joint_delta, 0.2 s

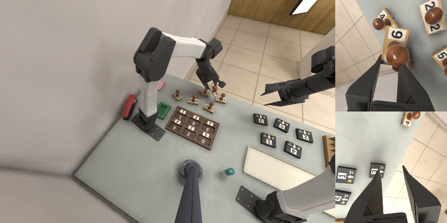R joints 21 18 71 74 80 64, 407 -95 988, 21 26 -94, 63 70 33, 42. L joints 14 10 104 42 79 71, 424 134 898, 34 -27 -90, -74 51 -43, 34. Camera -106 41 1430, 41 31 -86, 60 -80 0

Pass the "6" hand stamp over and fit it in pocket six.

R543497519443477649500 L558462571390494654490
